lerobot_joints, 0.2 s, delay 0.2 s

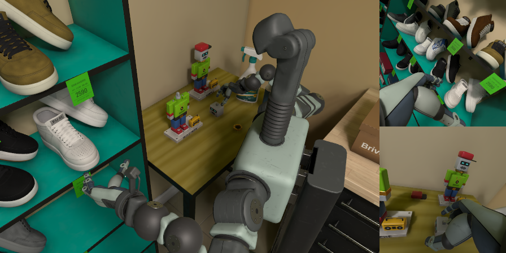R joints 129 126 73 132 71 24 -29, 352 -467 137, 41 33 -85, 62 -78 0, 38, tips 13 5 104, 13 74 105, 5 37 62, -8 34 55. L joints 147 104 100 138 72 -13 41, 374 302 437, 55 -82 -12, -77 -56 30, 81, tips 13 10 103, 18 -89 104, 3 -89 105, -11 -90 102. Torso joints 817. Base. Camera 8 647 986, 31 -68 -66, -91 -42 1
{"right_j1.pos": 129.1, "right_j2.pos": 125.9, "right_j3.pos": 72.8, "right_j4.pos": 131.7, "right_j5.pos": 70.6, "right_j6.pos": 23.9, "right_j7.pos": -29.3, "right_grip.pos": 47, "right_thumb_x.pos": 12.7, "right_thumb_y.pos": 5.1, "right_thumb_z.pos": 104.5, "right_index_x.pos": 13.1, "right_index_y.pos": 74.0, "right_index_z.pos": 105.3, "right_middle_x.pos": 5.0, "right_middle_y.pos": 36.8, "right_middle_z.pos": 62.1, "right_ring_x.pos": -8.1, "right_ring_y.pos": 33.7, "right_ring_z.pos": 55.1, "left_j1.pos": 146.8, "left_j2.pos": 103.6, "left_j3.pos": 99.6, "left_j4.pos": 138.5, "left_j5.pos": 71.9, "left_j6.pos": -13.0, "left_j7.pos": 40.6, "left_grip.pos": 100, "left_thumb_x.pos": 12.6, "left_thumb_y.pos": 10.3, "left_thumb_z.pos": 103.3, "left_index_x.pos": 17.7, "left_index_y.pos": -89.0, "left_index_z.pos": 104.3, "left_middle_x.pos": 3.4, "left_middle_y.pos": -89.5, "left_middle_z.pos": 105.3, "left_ring_x.pos": -10.6, "left_ring_y.pos": -90.1, "left_ring_z.pos": 102.1, "t1.pos": 817.2, "forward.pos": 0.0, "left.pos": 0.0, "turn_left.pos": 0.0}

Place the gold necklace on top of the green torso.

{"right_j1.pos": 123.5, "right_j2.pos": 145.5, "right_j3.pos": 68.4, "right_j4.pos": 133.1, "right_j5.pos": 54.2, "right_j6.pos": 25.2, "right_j7.pos": -45.2, "right_grip.pos": 48, "right_thumb_x.pos": 12.8, "right_thumb_y.pos": 5.0, "right_thumb_z.pos": 104.4, "right_index_x.pos": 13.1, "right_index_y.pos": 74.2, "right_index_z.pos": 105.3, "right_middle_x.pos": 4.8, "right_middle_y.pos": 36.1, "right_middle_z.pos": 62.5, "right_ring_x.pos": -8.2, "right_ring_y.pos": 33.8, "right_ring_z.pos": 54.7, "left_j1.pos": 146.8, "left_j2.pos": 103.7, "left_j3.pos": 99.5, "left_j4.pos": 138.5, "left_j5.pos": 71.9, "left_j6.pos": -12.9, "left_j7.pos": 40.6, "left_grip.pos": 100, "left_thumb_x.pos": 12.6, "left_thumb_y.pos": 10.3, "left_thumb_z.pos": 103.3, "left_index_x.pos": 17.8, "left_index_y.pos": -89.0, "left_index_z.pos": 104.3, "left_middle_x.pos": 3.4, "left_middle_y.pos": -89.5, "left_middle_z.pos": 105.3, "left_ring_x.pos": -10.6, "left_ring_y.pos": -90.1, "left_ring_z.pos": 102.1, "t1.pos": 817.9, "forward.pos": 0.1, "left.pos": 0.0, "turn_left.pos": 0.0}
